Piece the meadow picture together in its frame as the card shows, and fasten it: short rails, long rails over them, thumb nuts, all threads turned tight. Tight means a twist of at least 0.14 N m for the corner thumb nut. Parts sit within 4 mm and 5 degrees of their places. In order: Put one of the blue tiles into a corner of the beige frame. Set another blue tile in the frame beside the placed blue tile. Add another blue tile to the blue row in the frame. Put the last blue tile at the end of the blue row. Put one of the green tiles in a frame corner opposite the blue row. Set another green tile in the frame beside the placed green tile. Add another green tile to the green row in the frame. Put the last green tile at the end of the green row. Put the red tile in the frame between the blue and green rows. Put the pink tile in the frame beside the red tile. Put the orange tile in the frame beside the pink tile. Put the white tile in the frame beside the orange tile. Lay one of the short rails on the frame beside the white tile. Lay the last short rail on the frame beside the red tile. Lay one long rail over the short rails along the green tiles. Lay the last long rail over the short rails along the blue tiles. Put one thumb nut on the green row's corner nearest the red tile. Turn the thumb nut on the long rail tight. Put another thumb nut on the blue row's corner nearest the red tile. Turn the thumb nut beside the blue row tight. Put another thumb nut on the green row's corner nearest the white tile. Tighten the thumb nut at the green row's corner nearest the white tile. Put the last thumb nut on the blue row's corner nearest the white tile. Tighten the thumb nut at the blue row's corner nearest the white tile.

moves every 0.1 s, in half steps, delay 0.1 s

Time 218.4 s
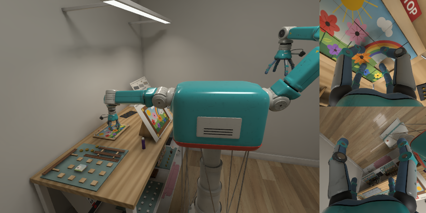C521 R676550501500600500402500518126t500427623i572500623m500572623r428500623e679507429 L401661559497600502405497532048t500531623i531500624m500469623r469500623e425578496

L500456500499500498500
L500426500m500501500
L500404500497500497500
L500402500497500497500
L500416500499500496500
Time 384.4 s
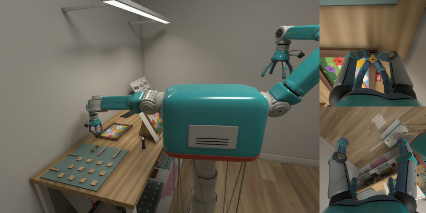C521 R660550483500600500401500515126t500427623i572500623m500572623r428500623e666507411 L375658533500600500406500466016t500515622i515500622m500485622r485500622e412580475

L500498500502616499500
L500498500500616497500
L500498500500616500500
L500498500500616500500
L499498498500616500500
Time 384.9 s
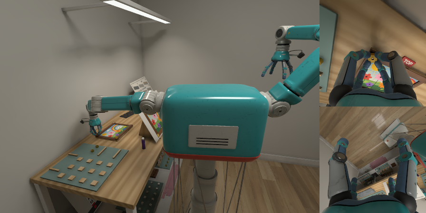C521 R660550483500600500401500515126t500427623i572500623m500572623r428500623e666507411 L375658533500600500425500566016t500515622i515500622m500485622r485500622e412580475

L500498500499616498500
L500498500499616498500
L500498500502616499500
L499498498502616499500
L500498500500616500500
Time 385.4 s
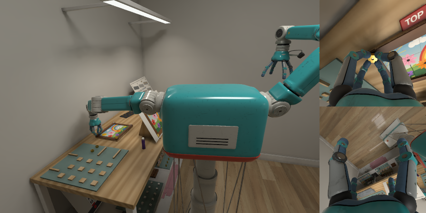C521 R660550483500600500401500515126t500427623i572500623m500572623r428500623e666507411 L375658533500600500523500597016t500515622i515500622m500485622r485500622e412581475

L500498500500616500500
L500496500499616498500
L500496500499616498500
L500498500500614500500
L502498499500616500500
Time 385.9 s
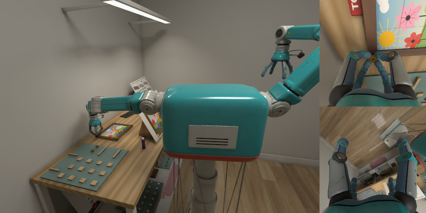C521 R660550483500600500401500515126t500427623i572500623m500572623r428500623e666507411 L375658533500600500597500526016t500515622i515500622m500485622r485500622e412581475

L502496499500618500500
L500498500500610497500
L500498500499592498500
L500496500500568500500i490501496r509501496
L500496500500536500500i490501496r509501496
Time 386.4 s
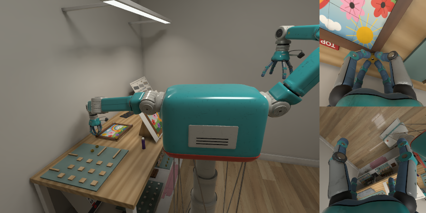C521 R660550483500600500401500515126t500427623i572500623m500572623r428500623e666507411 L375658533500600500574500433016t500515622i515500622m500485622r485500622e412582474

L502498499500512500500i490501495r509501495
L500498497i490501495m500509496r509501495
Li491501495r509501496
Lt500494498i493501497m500507497r507501497
L499498498500496500500t500498499i497500499m500503499r502500499
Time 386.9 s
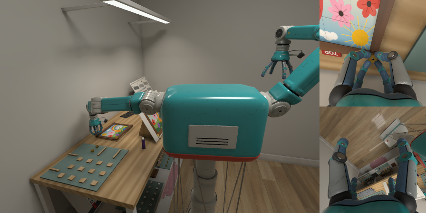C521 R660550483500600500401500515126t500427623i572500623m500572623r428500623e666507411 L375658533500600500562500421016t500515622i515500622m500485622r485500622e412582474

L500496500500486500500t500501500i501500500m500499500r499500500
L500498500500448500500t500502500i502500500m500498500r498500500
L499498498500408500500t500502500i502500500m500498500r498500500
L502498499501386502500
L500496500501382502500r499500500
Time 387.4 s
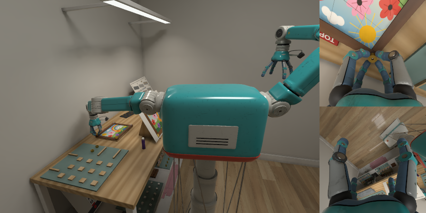C521 R660550483500600500401500515126t500427623i572500623m500572623r428500623e666507411 L375658533500600500591500459021t500518623i518500623m500483622r483500622e412582474

L499496498500384500500t500501500i501500500m500499500
L500498500500386500500t500502500i502500500m500498500r498500501
L500498500501384502500e499506496
L500496500501384502500m500498501r498500501
L500498497500382500500i501500501
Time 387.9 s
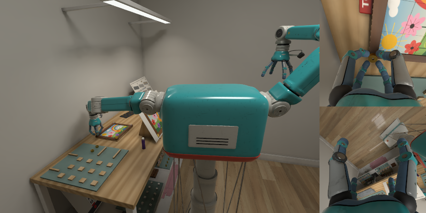C521 R660550483500600500401500515126t500427623i572500623m500572623r428500623e666506411 L375657533500600500579500561025t500519623i519500622m500481622r481500623e412581474

L502498499500384500500t500501500
L500498500498384501500r499500500
L500498500498384501500
L500498500501382502500
L499496498501384502500
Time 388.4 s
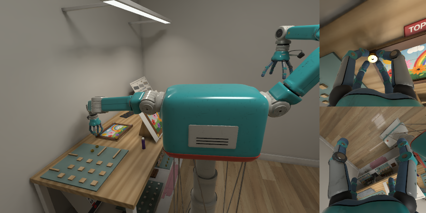C521 R660550483500600500401500515126t500427623i572500623m500572623r428500623e666506411 L375658533500600500483500599027t500520623i520500623m500480623r480500623e412581475

L499496498500384500500
L500496500500384500500
L502498499500382500500
L500498497500384503500
L499498498498384501500
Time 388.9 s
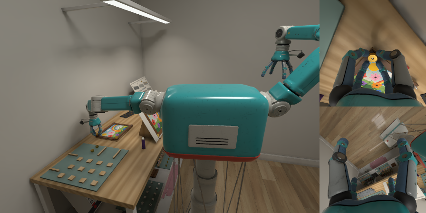C521 R660550483500600500401500515126t500427623i572500623m500572623r428500623e666506411 L375657533500600500405500531027t500520623i520500623m500480623r480500623e412580474

L500498500500382500500
L502500499500384500500
L500498500501384502500
L500496500501384502500
L500496500500384500500
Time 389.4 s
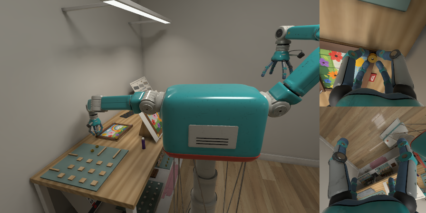C521 R660550483500600500401500515126t500427623i572500623m500572623r428500623e666506411 L375657533500600500428500431027t500520623i520500623m500480623r480500623e411579475

L500498500500384500500
L500498500500388500500
L500498497500408500500
L500498497500432500500
L500498500500464500500
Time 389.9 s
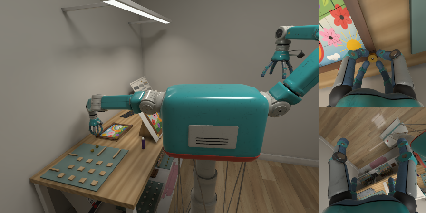C521 R660550483500600500401500515126t500427623i572500623m500572623r428500623e666506411 L375657533500600500516500401027t500520623i520500623m500480623r480500623e412579475

L500496500500488500500
hold
hold
L500498500500502500500t500497500i495500500m500505500r504500500
L500500500500504500500t500496500
L500500500500508500500m500505500
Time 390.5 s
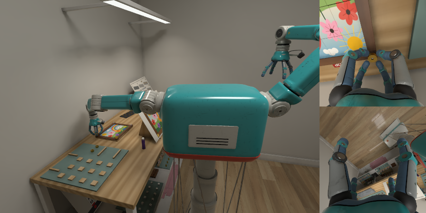C521 R660550483500600500401500515126t500427623i572500623m500572623r428500623e666506411 L375657533500600500526500403026t500520623i520500623m500480623r480500623e412578475

L499498498500518500500t500499500i497500499m500502499r501500500
L499498498500554500500t500497499i493500497m500507497r506500498
L499498498500594500500t500494497i488500494m500511494r510500495
L500498497500612500500t500493497i487500494m500512494r511500495
L500498497500616500500t500494497i488500494r510500495
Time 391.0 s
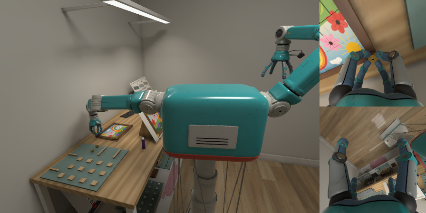C521 R660550483500600500401500515126t500427623i572500623m500572623r428500623e666506411 L375658533500600500486500401017t500516623i515500623m500485623r485500622e412579475

L499496498500616500500t500495497i491500495m500508496r507500496
L500496500499616498500t500497498i492500496m500507497r506500497
L500498500499616498500t500496498i491500495m500508496r507500496
L500496500502616499500t500497498i492500496m500507497r506500497
L502496499502616499500t500496498i491500496
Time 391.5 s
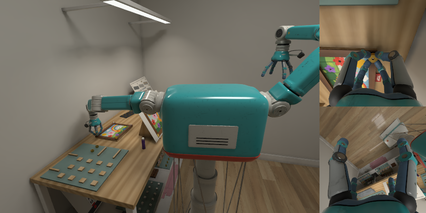C521 R660550483500600500401500515126t500427623i572500623m500572623r428500623e666506411 L375658533500600500406500465016t500516622i515500623m500486622r485500622e412580475

L500496500500618500500i492500496m500506497
L500496500500616500500
L500496500502616499500
L502498499500616500500
L502498499500616500500
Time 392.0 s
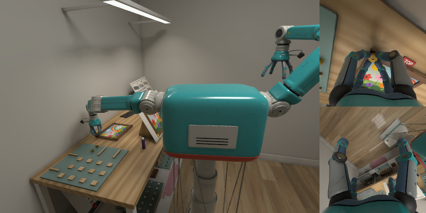C521 R660550483500600500401500515126t500427623i572500623m500572623r428500623e666506411 L375658533500600500425500566017t500516622i515500623m500486622r485500622e412580475

L502496499499616498500t500495498i490500495m500508496r507500497
L500496500499616498500
L500496500502618499500
L500496500502618499500
L502496499500616500500t500495498i489501495m500509496r508501496
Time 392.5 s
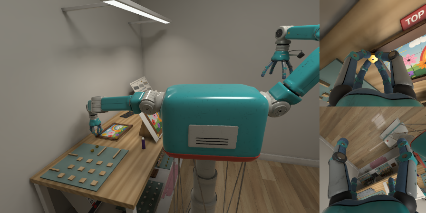C521 R660550483500600500401500515126t500427623i572500623m500572623r428500623e666506411 L375658533500600500523500597016t500516622i515500622m500486622r485500622e412581474

L502496499500614500500t500496498i492501496m500506497r506501497
L500496500499616498500i492501496
L500496500499618498500i492501496
L500496500500616500500i492501496
L499496498500616500500i491501496m500508496r507501497
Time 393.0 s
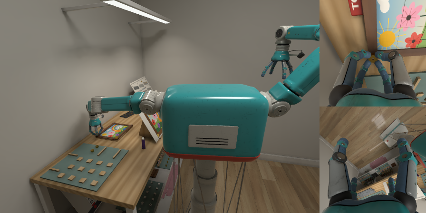C521 R660550483500600500401500515126t500427623i572500623m500572623r428500623e666506411 L375658533500600500597500526017t500516622i515500622m500486622r485500622e412581475

L499496498500616500500i492501497m500507497r506501498
L500496500499612498500i492501496r506501497
L502496499499594498500i492501496r506501497
L502496499502568499500i492501496r506501497
L499496498502536499500
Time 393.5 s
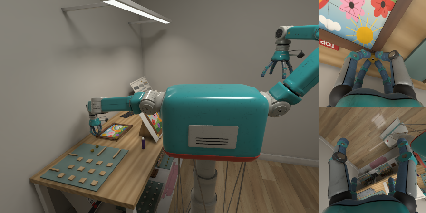C521 R660550483500600500401500515126t500427623i572500623m500572623r428500623e666506411 L375658533500600500573500432017t500516622i515500622m500486622r485500622e412582474

L499496498500512500500
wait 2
L502496499500500500500
Lt500497499i494501497m500505498r504501498
L500496500500498500500t500499499i498500499m500502499r502500499
L500496500500486500500t500501500i501500500m500499500r499500500
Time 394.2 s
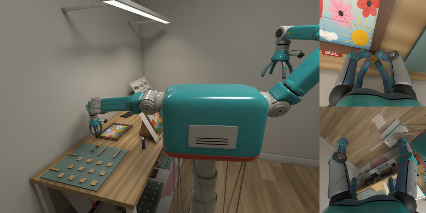C521 R660550483500600500401500515126t500427623i572500623m500572623r428500623e666506411 L375658533500600500561500421017t500516622i515500622m500486622r485500622e412582474

L502496499500448500500t500502500i502500500m500498500r498500500
L502496499500410500500t500502500m500498500r498500500
L499498498500392500500
L499498498500388500500t500499500
L500498500501388502500t500499500i502500500m500498500e499504496
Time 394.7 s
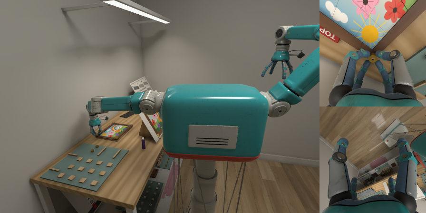C521 R660550483500600500401500515126t500427623i572500623m500572623r428500623e666506411 L375658533500600500594500467022t500518622i517500623m500483623r482500622e412581474

L500496500500386503500t500501500i503500500m500497500r498500500
L502496499500388500500t500502501r498500501
L500496500500388500500
L499498498500388500500
L502498499501388502500t500501500
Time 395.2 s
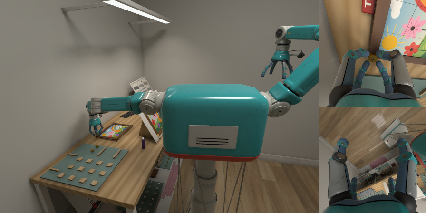C521 R660550483500600500401500515126t500427623i572500623m500572623r428500623e666507411 L375657533500600500576500565025t500520623i519500623m500481623r480500623e412581474

L500496500500388503500
L499496498500388500500
L500498500500388500500
L499498498500388500500
L502496499500388500500
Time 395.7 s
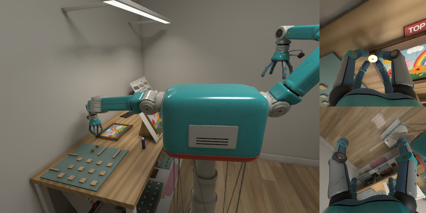C521 R660550483500600500401500515126t500427623i572500623m500572623r428500623e666507411 L375657533500600500482500598026t500520623i520500623m500480623r480500623e412581474

L500496497500386503500
L500498500500388503500
L500498500500388500500
L500498500500386500500
L502498499500388500500
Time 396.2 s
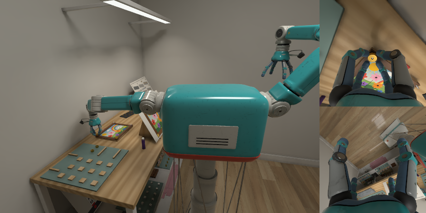C521 R660550483500600500401500515126t500427623i572500623m500572623r428500623e666507411 L375657533500600500406500534027t500520623i520500623m500480623r480500623e411580475

L502498499501388502500
L500498500501388502500
L499498498500386500500r499500500
L499496498500390500500
L500496500500410500500
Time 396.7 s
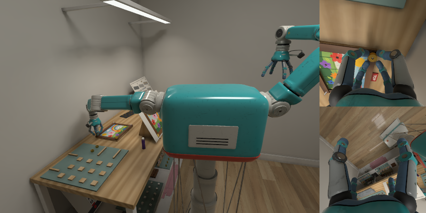C521 R660550483500600500401500515126t500427623i572500623m500572623r428500623e666507411 L375657533500600500424500435027t500520623i520500623m500480623r480500623e411579475

L500498500500434500500
L500498500500464500500
L500498500500488500500
hold
hold
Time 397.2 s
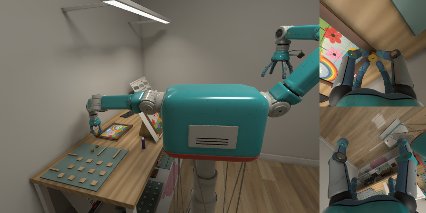C521 R660550483500600500401500515126t500427623i572500623m500572623r428500623e666507411 L375657533500600500465500406027t500520623i520500623m500480623r479500623e412579475

L502496499500502500500t500497500i497500500m500503500r504500500
Lt500492500i493500500m500507500r508500500
L499498498500504500500t500495498i492500497m500507497r509500496
L499498498500510500500t500498500i498500500m500502500r503500499
L500498500500516500500t500499500i499500500m500501500r502500500
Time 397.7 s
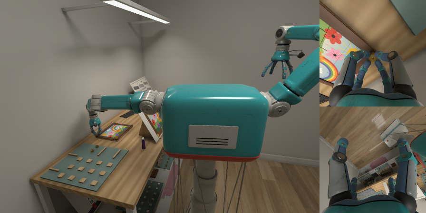C521 R660550483500600500401500515126t500427623i572500623m500572623r428500623e666507411 L375657533500600500463500407017t500516622i515500622m500485622r485500622e412578475

L500498500500528500500t500494498i493500497m500507498r507500498
L502498499500562500500
L502500499500594500500i492500497m500507497r507500497
L500502500499608498500i495500498
L499504498499612498500i494500497m500505497r506500497
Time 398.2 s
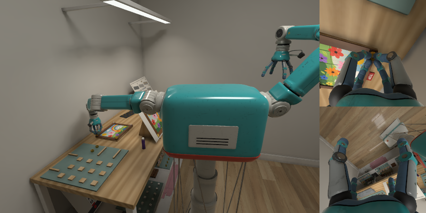C521 R660550483500600500401500515126t500427623i572500623m500572623r428500623e666507411 L375656533500600500420500440010t500511621i513500622m500488621r488500622e411578475

L499506498500612500500t500497499i492500497m500506497r508500497
L499506498500612500500t500496498i491500496m500508496r509500496
L499506498499612498500t500495498i490500495m500509495r510500495
L499508498499612498500t500495497i489500494m500510494r511500494
L499508498500612500500t500494497i487500493m500511494r512500493
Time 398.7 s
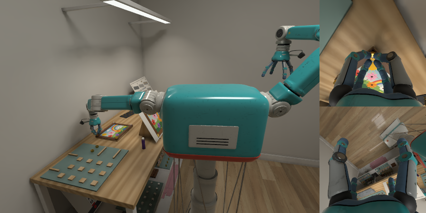C521 R661550483500600500401500515126t500427623i572500623m500572623r428500623e666507411 L375656533500600500408500538010t500511621i513500622m500488621r488500622e411579475

L499508498500612500500t500493496i486500492m500513493r514500492
L497510500499612498500t500492496i485500492m500514492r515500492
L498510501499612498500t500491495i484500491m500515491r516500491
L500510500499610498500i483500490m500516490r517500490
L500510500499612498500t500490494i481500489m500517489r518500489
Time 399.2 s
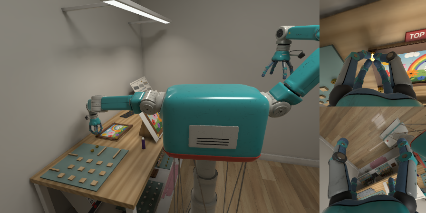C521 R661550483500600501401500515126t500427623i572500623m500572623r428500623e666507411 L375656533499600500486500599009t500511621i513500622m500488621r488500622e411580474

L500510500499612498500t500489493i480500488m500518488r519500488
L500510500499612498500t500488493i479500487m500519487r521500487
L500510500500612497500t500487492i478500486m500520486r522500486
L500510500500610497500i477500485m500522486r523500485
L501510502499600498500t500486491i476500484m500523485r524500484
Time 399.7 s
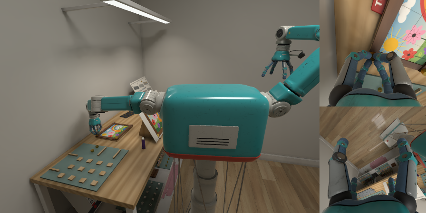C521 R661550483500600501401500515126t500427623i572500623m500572623r428500623e666507411 L375657533500600501578500563009t500511621i513500622m500488621r488500622e411580474

L501510502499586498500t500485490i475500482m500523483r525500482
L501510502499572498500t500484490i474500482m500524482
L503510500500558500500t500483489i473500481m500525481r527500480
L503510500500544500500
L503510500499532498500
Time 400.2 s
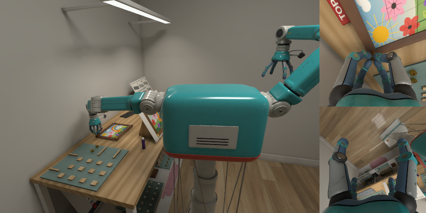C521 R661550483500600501401500515126t500427623i572500623m500572623r428500623e666507411 L375657533499600501600501500009t500511621i513500622m500488621r488500622e411580474

L503510500499518498500
hold
hold
L503504500t500484489i474500481r526500480
L503500500t500490493i481500488m500518488r519500487
Lt500501499i496500497m500503497r504500497
